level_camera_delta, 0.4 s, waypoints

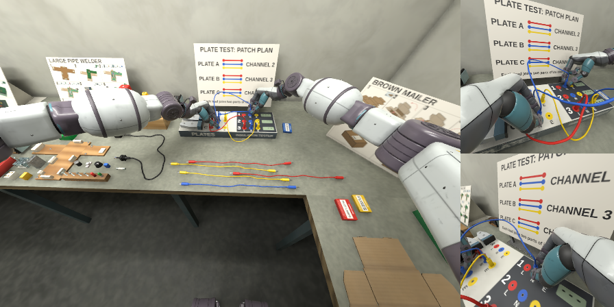R 115 498 714, -55 81 -19, -31 1 95, 0, tips 22 43 153, 24 68 155, 9 56 78. L -71 498 604, 62 78 -6, -9 -1 -100, 0, tips 21 -45 153, 24 -70 155, 9 -56 79. Base. Camera 1353, 0 77 63, 100 0 0

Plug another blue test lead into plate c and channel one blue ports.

R501519500500500500501t506525491i504477490m500500500 L500516500499500501501t503477492i505523491m500501501 B500500500
